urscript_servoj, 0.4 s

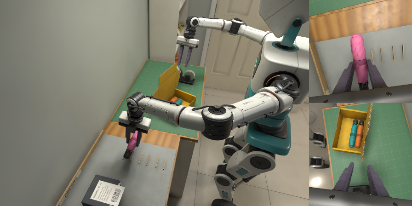R joints 88 36 -79 79 99 -87 -40, 548 -142 228, 2 31 -95, 99 -11 -2, 40. L joints 97 59 -110 70 96 -71 -69, 550 475 126, 12 3 -99, -97 -19 -12, 37. Torso joints 382. Base. Camera 215 923 851, 34 -67 -66, -89 -46 1
servoj([1.5441, 0.6265, -1.3750, 1.3779, 1.7298, -1.5173, -0.6992]) # right
rq_move(176) # right
servoj([1.6968, 1.0289, -1.9264, 1.2222, 1.6694, -1.2470, -1.1993]) # left
rq_move(181) # left
set_torso([0.382])
set_base([0.000, 0.000, 0.0000])

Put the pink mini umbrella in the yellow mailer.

servoj([1.5451, 0.6274, -1.3742, 1.3789, 1.7302, -1.5181, -0.6983]) # right
servoj([1.7468, 0.9496, -1.9381, 1.5016, 1.6643, -1.3435, -0.9827]) # left
rq_move(194) # left
set_torso([0.381])
set_base([0.000, 0.000, -0.0001])
